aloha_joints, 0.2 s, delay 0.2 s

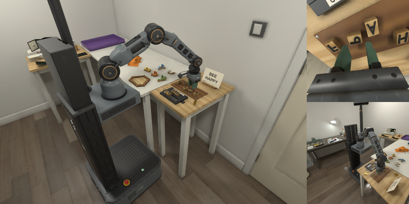R joints 23 55 78 1 47 -4, 565 -209 53, 0 1 -100, 32 95 1, 36. Torso joints 513. Base. Camera -315 -840 702, 51 63 -59, 75 -66 -5
[0.395, 0.963, 1.365, 0.010, 0.817, -0.076, 0.38, 0.513, 0.000, 0.000, 0.000]

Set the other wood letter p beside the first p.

[0.395, 0.973, 1.352, 0.002, 0.817, -0.083, 0.38, 0.513, 0.000, 0.000, 0.000]
